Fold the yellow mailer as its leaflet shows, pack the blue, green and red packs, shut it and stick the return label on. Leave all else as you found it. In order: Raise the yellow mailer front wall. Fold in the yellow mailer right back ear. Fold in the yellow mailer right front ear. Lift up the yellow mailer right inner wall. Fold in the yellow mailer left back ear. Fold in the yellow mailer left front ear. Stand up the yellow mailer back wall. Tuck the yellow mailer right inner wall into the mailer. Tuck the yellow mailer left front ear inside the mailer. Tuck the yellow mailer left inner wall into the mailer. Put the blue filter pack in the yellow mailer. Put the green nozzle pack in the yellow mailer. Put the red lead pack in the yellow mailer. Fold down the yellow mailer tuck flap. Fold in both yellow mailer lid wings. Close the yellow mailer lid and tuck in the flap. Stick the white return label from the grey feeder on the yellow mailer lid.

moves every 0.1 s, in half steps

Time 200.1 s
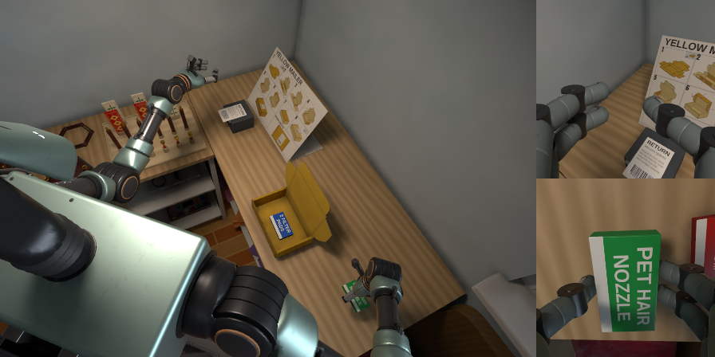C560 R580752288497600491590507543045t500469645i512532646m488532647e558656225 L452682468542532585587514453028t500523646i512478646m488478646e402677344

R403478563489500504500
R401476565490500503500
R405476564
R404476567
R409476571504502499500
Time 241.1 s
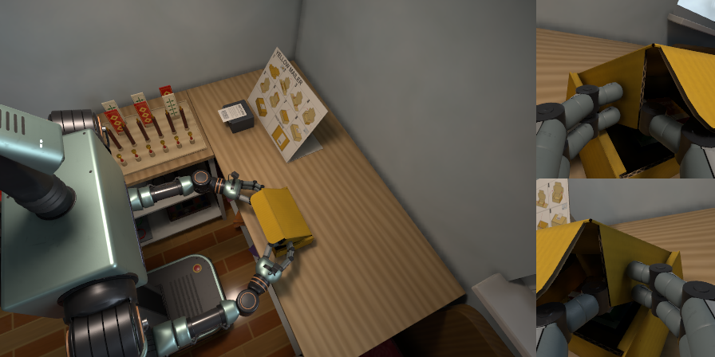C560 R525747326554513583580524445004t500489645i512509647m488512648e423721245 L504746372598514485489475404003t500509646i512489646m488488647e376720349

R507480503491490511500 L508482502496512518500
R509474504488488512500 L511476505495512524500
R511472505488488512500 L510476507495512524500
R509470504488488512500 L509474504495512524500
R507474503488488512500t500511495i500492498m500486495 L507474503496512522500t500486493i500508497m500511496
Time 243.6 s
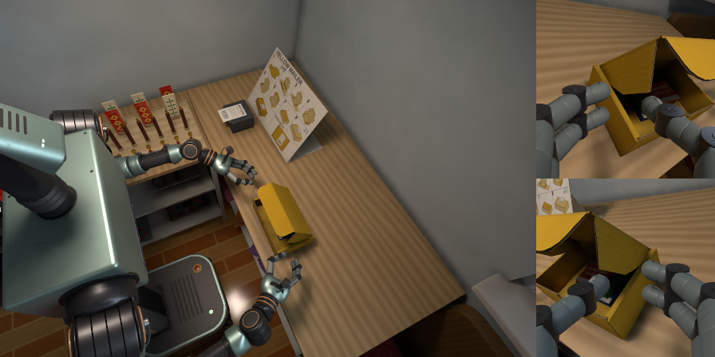C560 R526735309543531585582527449026t500478646i512521646m488522647e432715218 L492734384589538475487469406026t500522645i512479647m488479646e365717375

hold
R498498499
hold
hold
R500476509498494490500t500492500i500508500m500508500 L518506513498500504500t500495500i500505500m500504500
R502454521497486479500t500489500i500511500m500511500 L543514526496500509500
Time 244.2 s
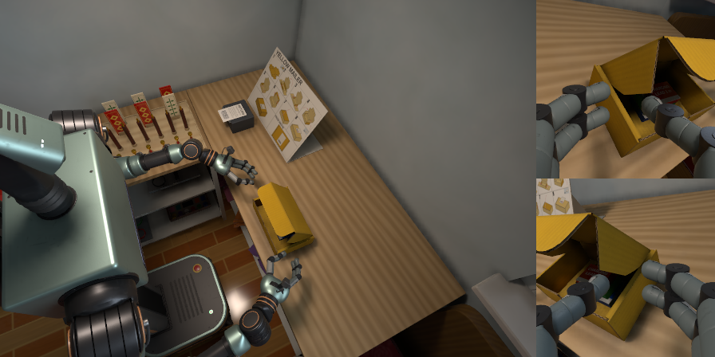C560 R526733309543530585583524450029t500476646i512522647m488523647e433715218 L494735385589538475487468406025t500521645i512480647m488479646e367717375

R505440533494480471500 L570520539493500515500t500495500i500505500m500504500
R506434540494474466500m500505500 L589526545491500520500t500495500i500505500m500504500
R504438544491472467500 L594528543489500524500m500504500
R502450543487472470500 L592526535490500526500t500499500i500501500m500501500
R500462542485470475500 L587524520491500529500t500496499i500503499m500503500
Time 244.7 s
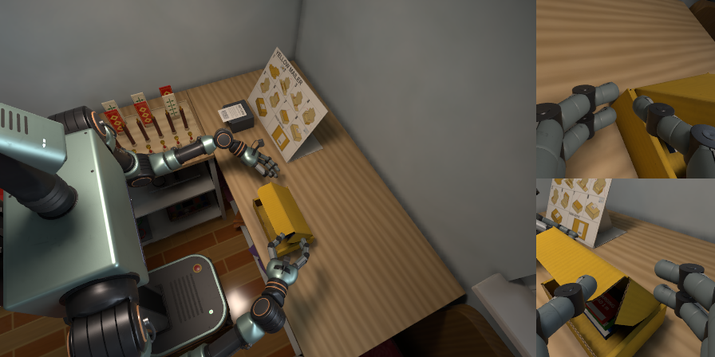C560 R527718320530527591595494470048t500467646i512532647m488532647e443718226 L517742396580552470494458409012t500515645i512486647m488485646e398719380

R501474545485468480500 L583522507489502533500t500499500i500501500
R502486547483466485500 L579522490490502535500t500497499i500502499
R502498549480466491500 L573524474493504539500t500501500i500500501
R497504549477464498500 L562522456495508540500
R491508549476462504500 L545520446499510539500
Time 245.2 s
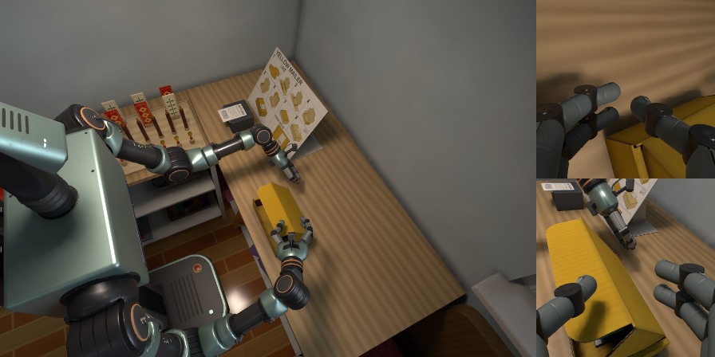C560 R527716333505541591598481503048t500467646i512532647m488532647e458720247 L538750391558573463505451413009t500513645i512487647m488487646e431708380

R482506549476458509500 L530516435503510541500
R476506546474458512500 L518512431506512540500
R475502535477466511500 L508508440507512532500
R476498524482474510500 L501504454507510523500
R484498510489484506500 L496502476505506513500
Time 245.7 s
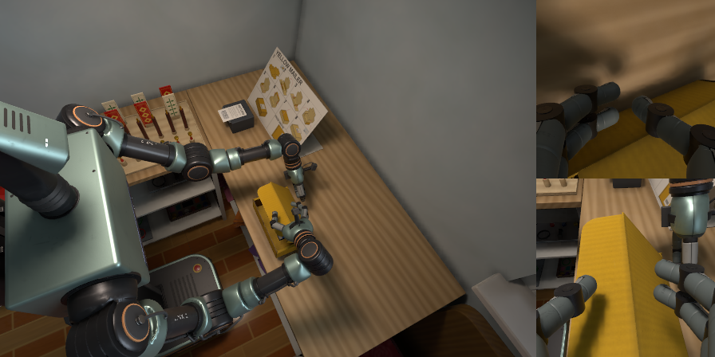C560 R522718344474556579593493536048t500467646i512532647m488532647e470714268 L542754376530588462511457410010t500514645i512487647m488487646e450694373

hold
R496498498 L496496498
hold
R497500501 L496500498
R494514508501500498500 L494508495
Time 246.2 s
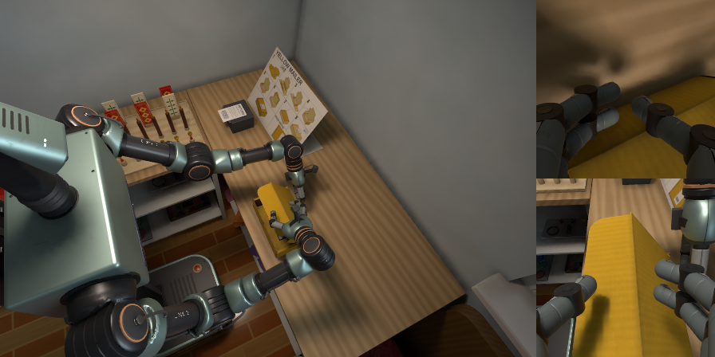C560 R521717344469558575591496540048t500467646i512532647m488532647e471713270 L542754374526589463511459409010t500514645i512487647m488487646e451693373

R491528516502498496500t500501500i500499500 L490514489497498501500
R490532517503498495500 L488516488
R489528515503500495500i500499500m500499500 L488518488497498501500
R490522507503500495500t500504499i500497499m500496499
R491516500503500493500t500508498i500494499m500493499
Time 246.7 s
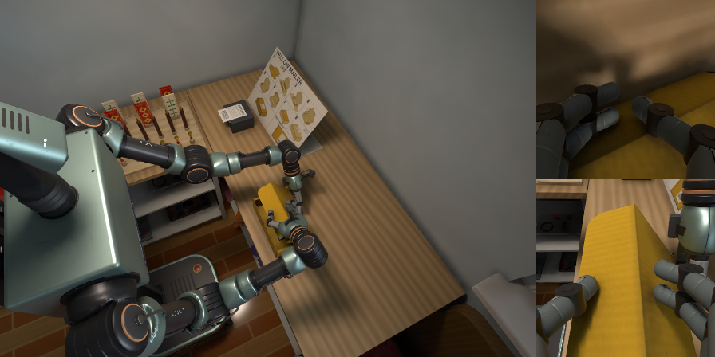C560 R519725348470558576591492541047t500468646i512531647m488531647e467714272 L540759372525589461513457410010t500514645i512487647m488487646e449695372

R487518494507500485500t500512497i500491498m500491498 L498498499
R482526492509500480500m500491499
R485528493513500473500m500494499
R491528496515500467500t500505499i500496500m500494499
R495528496515500467500t500503500i500498501m500497500
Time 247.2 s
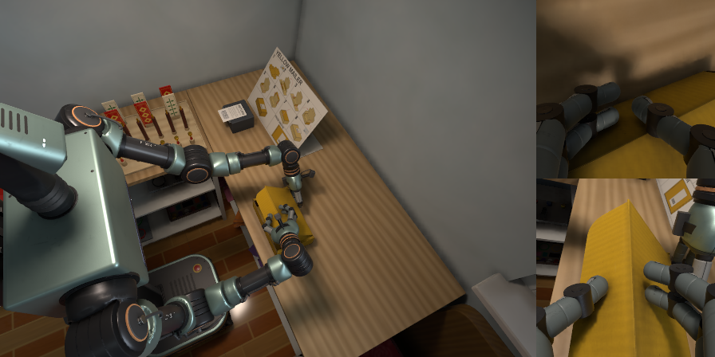C560 R516731347482555582586469540029t500477643i512522645m488523645e456719268 L540759372525589461513457410010t500514645i512487647m488487646e449695372

R499528497515502467500t500503500m500497500
R502528501515502467500t500507499i500497500m500495500
R502524501514500469500m500496499 Lt500500501
R502516501507500479500t500505499m500496499
Rt500501500i500501500m500498500 Lt500501501
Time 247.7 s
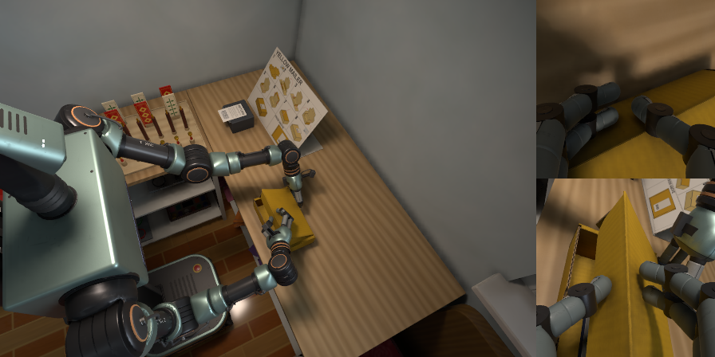C560 R516737347495548588576445535023t500480643i512519645m488521645e447721264 L540758372526589461513457410010t500514645i512487647m488487646e450694372

Rt500499501i500502501m500500501 Lm500501500
R504502502t500498501i500503501m500501501
R502504501t500497502i500503501m500501501
R500512500503500493500i500503500m500501500 Lm500501500
R495520496505500489500t500499500i500502500 Lt500501500
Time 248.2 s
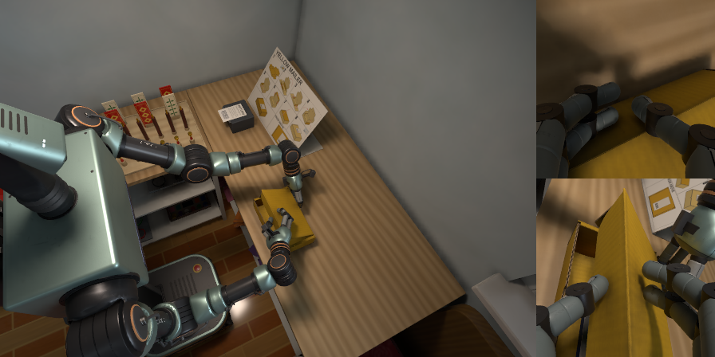C560 R516738347496548588575443535027t500477645i512522646m488522646e446721264 L540758372526589461513457410010t500514646i512487647m488487647e450694372

R492524494504500491500t500501499i500499500
R489522495501500498500t500501499i500499500
R487522494497500507500t500501499i500500499m500499500 Lm500501500
R485522493493500515500i500501500m500499500
R485520493492500516500t500500499i500503500m500500499
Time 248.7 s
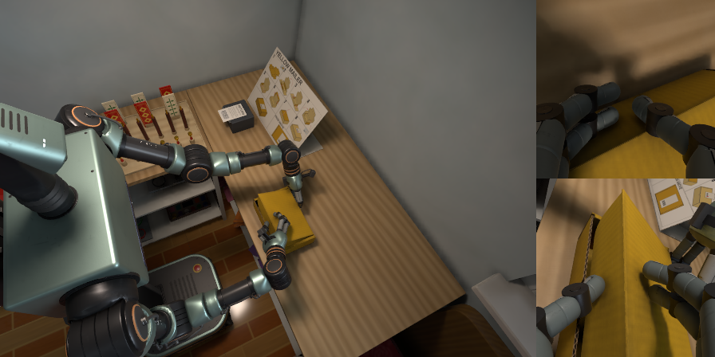C560 R513744345496548588575443535034t500473645i512522645m488527647e443722262 L540759372526589461513457410010t500514646i512487647m488487647e450694372

R484518492493500515500t500500499i500504500m500500499
R484520492i500503500m500499499
R484522492m500497499
R487524494500498500500m500494499
R491526496502500496500t500501500m500493499
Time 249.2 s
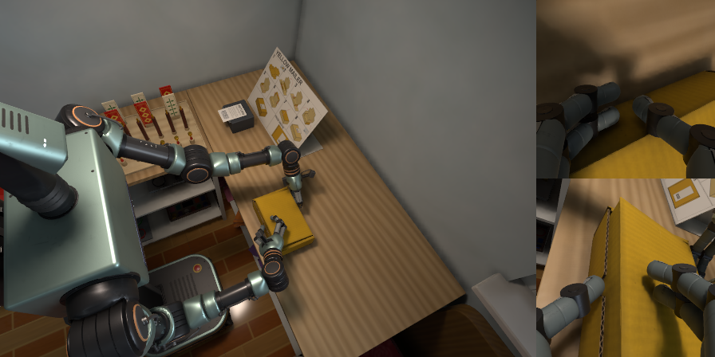C560 R510749344493550587578448536038t500474644i512526646m488531646e441722261 L540759372525589461513457411010t500515646i512487647m488488647e449695372

R495520497m500492499
R496512498m500491499 Lm500499500
hold
R496504498m500490498
R496500498m500490498
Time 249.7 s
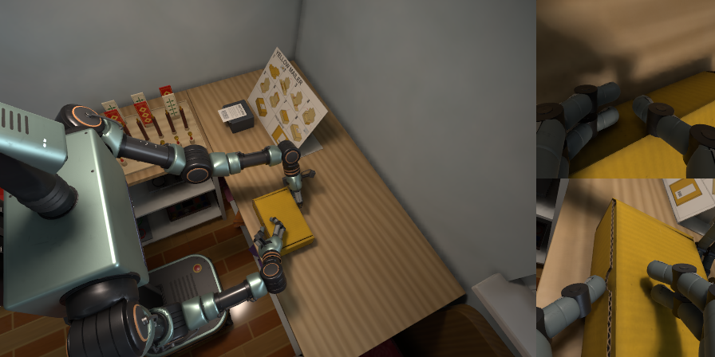C560 R510752344494549587577447535036t500475644i512526646m488529647e440722260 L540759372525589461513457410010t500515646i512487647m488487647e449695372

R496494498m500490498
R496486498m500491498
R497480497 L499496502
R500462485t500499500i500501500m500501500 L507488510
R503444470t500498501i500502501m500506502 L516480518500498500500
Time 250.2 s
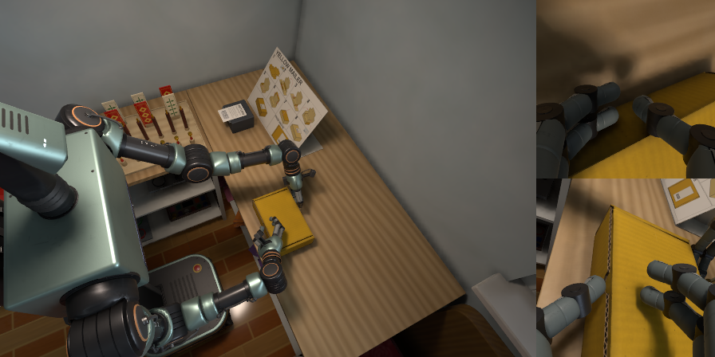C560 R509748342494549587577447536031t500475644i512526646m488520645e440722259 L541758373525589461513457410011t500515646i512487647m488487647e450694373

R503436464t500497501m500508502 L521478521
R502442466500498500500 L519480520
R501464478t500498501 L511486514
hold
R498496499
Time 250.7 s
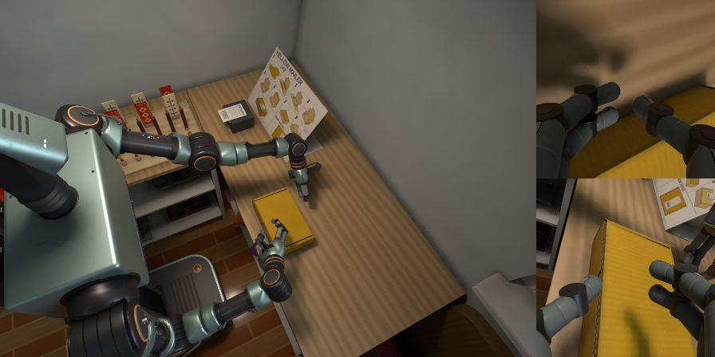C560 R510737335493550587577447536039t500471645i512528647m488527647e443722253 L545755377525589461513457411011t500515646i512487647m488487647e456685377

hold
R502498501501502498500t500504500i500496500m500496500 L498492499501498498500
R521498498497506497500t500505500i500495500m500495500 L511476505501498494500
R543498493493512492500t500505500i500495500m500495500 L527456513500498491500
R569496490491520487500t500505500i500495500m500495500 L542430524499496484500
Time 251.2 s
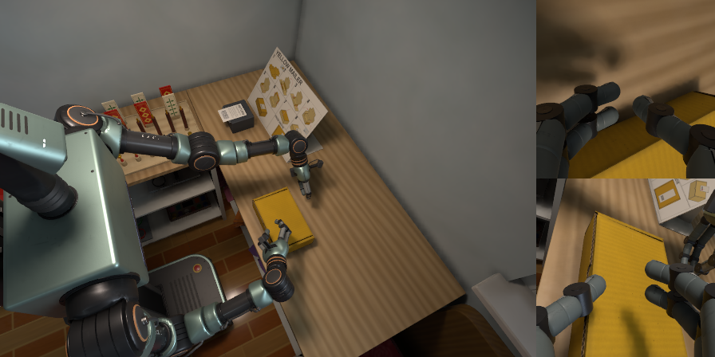C560 R514736335497551586577446534032t500475645i512524647m488524647e445722253 L547751378529588462513457411011t500515646i512487647m488487647e456684377

R585492486488526483500t500503499i500497499m500497499 L551412528498494479500
R594486482489528482500t500510497i500492498m500492498 L553400529499494478500
R593480479489528482500t500503500i500498500m500498500 L549398527499494478500
R590474476489528480500t500506498i500495499m500495499 L544398525497494479500
R590468476490528478500t500496502i500502501m500503501 L544394525497494479500
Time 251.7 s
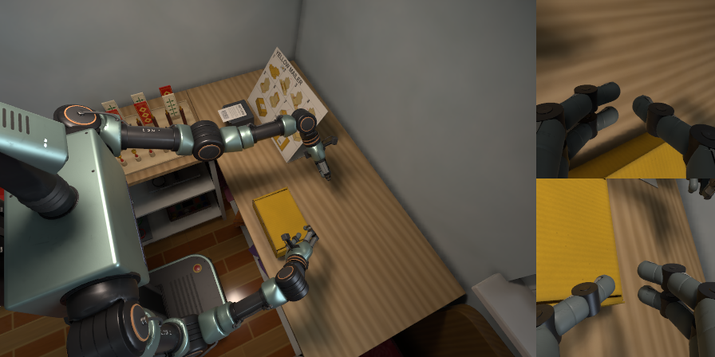C560 R541733330528558577574436521018t500482644i512518646m488518646e455721252 L563724386548579463509453412011t500515646i512487647m488487647e460676382

R590464473493528477500i500502501m500502501 L539392525497496477500
R588458472495526478500m500503501 L534392522497496477500
R587452469495526478500 L532388521497496477500
R583446468496526476500 L528390520497496479500
R578442465496524474500 L524388520498496479500
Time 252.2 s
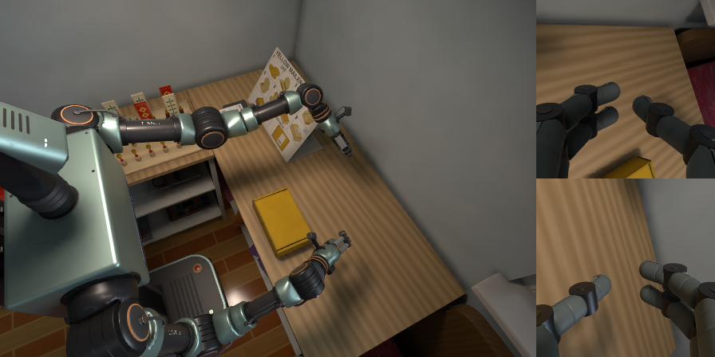C560 R566721321556553563563423508023t500479646i512519647m488520646e465718252 L574695392564567463503450414011t500515646i512487647m488487647e462666386

R575436466496524474500 L519388520499496478500
R570432466498524475500 L515388516497498477500
R566430467499522473500 L513386515497498479500
R553440471499518478500 L508406510497498483500
R537454477499514484500 L503432508498498486500
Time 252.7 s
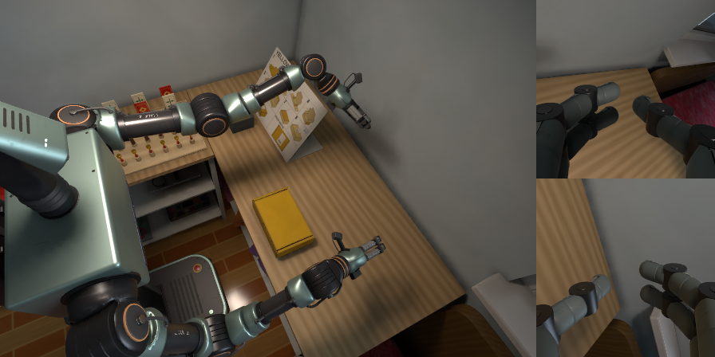C560 R584705313577540550546411499024t500479646i512519647m488520646e474714252 L580668396576554463496448415011t500515646i512487647m488487647e463656389

R519472487500508491500 L498460504
hold
hold
hold
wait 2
L494498499
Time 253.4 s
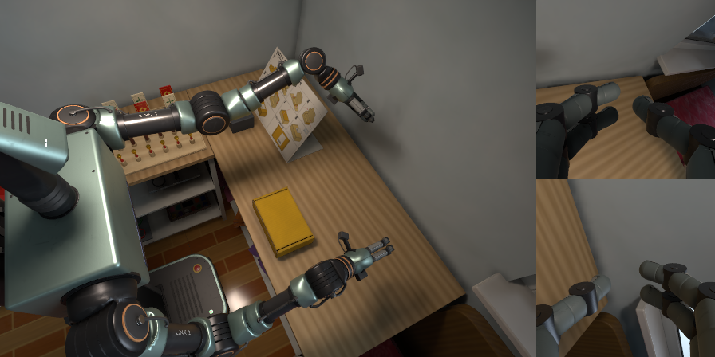C560 R588701311581536546541409497024t500479646i512519647m488520646e475714252 L580661397578550463494448415011t500515646i512487647m488487647e463655389

hold
hold
hold
L495498497 B499500502
B497502509
B493505519
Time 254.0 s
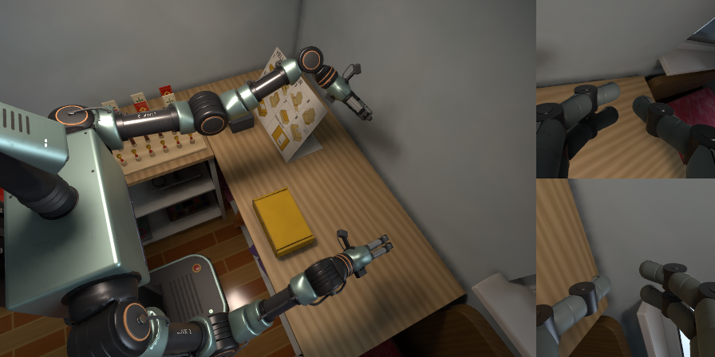C560 R587701314580536548542409498024t500479646i512519647m488520647e475714253 L578661400579550465495448415011t500515646i512487647m488487647e462656390

B490508530
B486509539
B483511548
R496496500 B480513557
B478515564
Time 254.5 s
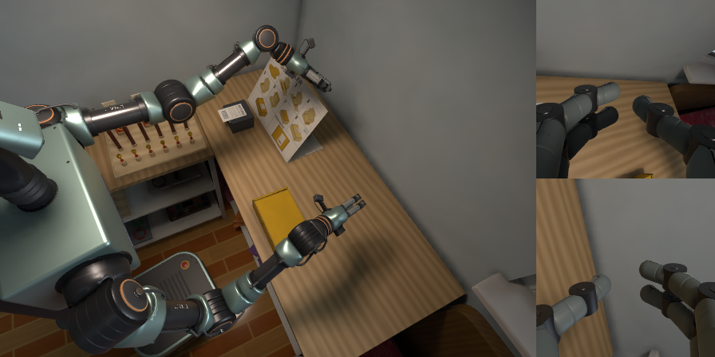C560 R571701348571536561541409505024t500479646i512519647m488520647e471714267 L546661431584550479510448415011t500515646i512487647m488487647e437656400

B475516569
B474517573
B472517577
B471518580
B471518579
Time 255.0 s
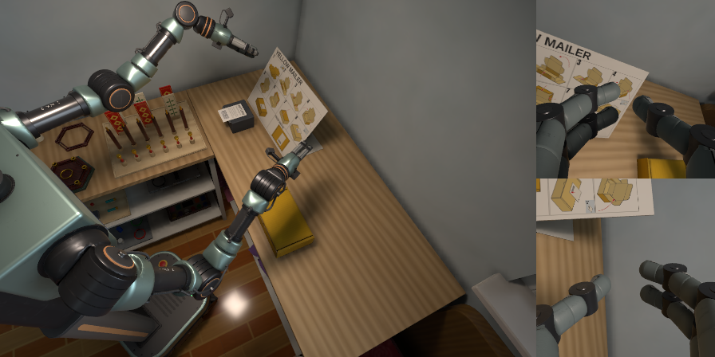C560 R532701396550536579538409517024t500479646i512519647m488520647e460714290 L484661469586550504534448422011t500515646i512487647m488487647e390656408

B472518580
B473517577
B474516574
B475516569
L502498495 B477515565
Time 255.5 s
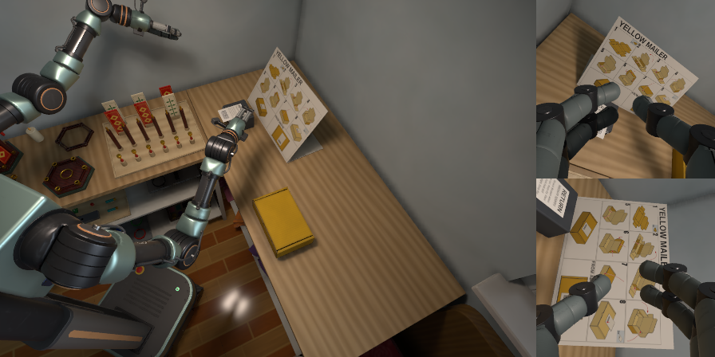C560 R483701430527536589532409527024t500479646i512519647m488520647e443714309 L417661488582550528554448434011t500515646i512487647m488487647e342656403

B479514559
B482512551
B486509540
B489507532
B493505522
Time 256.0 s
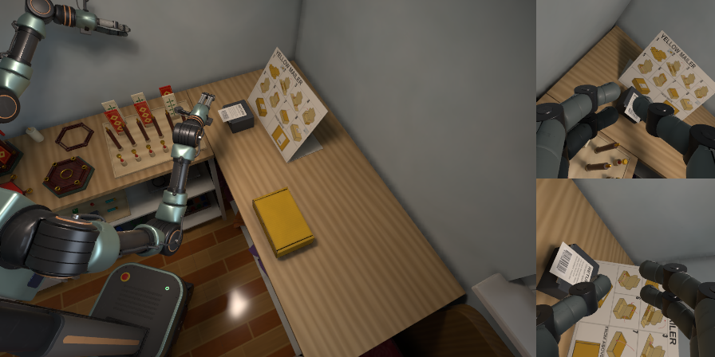C560 R450701443512536593527409532024t500479646i512519647m488520646e429714318 L376661489577550541564448444011t500515646i512487647m488487647e314656392

B496503512
hold
hold
hold
hold
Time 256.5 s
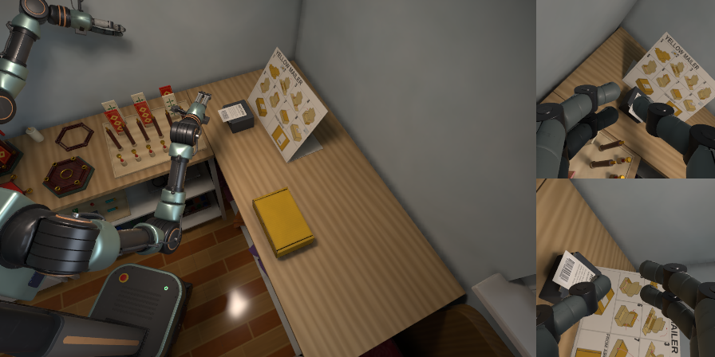C560 R448701444511536593527409532024t500479646i512519647m488520647e428714319 L373661489576550542565448445011t500515646i512487647m488487647e311656391

hold
hold
hold
hold
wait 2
R500500498 L497500496
